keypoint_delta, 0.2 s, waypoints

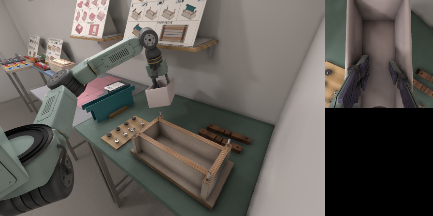R -10 326 664, 20 97 11, 97 -18 -13, 41. Base. Camera 478, -3 54 84, 100 5 0

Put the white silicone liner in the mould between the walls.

R522478441468500480479509511 B500500500
